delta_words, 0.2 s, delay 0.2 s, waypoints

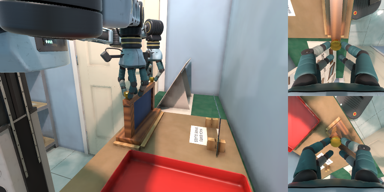R -37 132 468, 0 100 0, -52 0 85, 21, tips 19 -19 131, 19 18 131, -19 16 130, -19 -15 130. L 42 132 728, 0 100 0, -95 0 33, 21, tips 19 18 131, 19 -19 131, -19 -13 129, -19 13 130. Base. Camera 328, 0 29 96, 100 1 0

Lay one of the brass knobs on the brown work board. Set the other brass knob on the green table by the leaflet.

R left 8 away 6 ccw 32 close 16t500516495i500477491m500483493r500517493 L left 10 ccw 31 close 15t500487495i500523491m500515493r500485493 B500500500
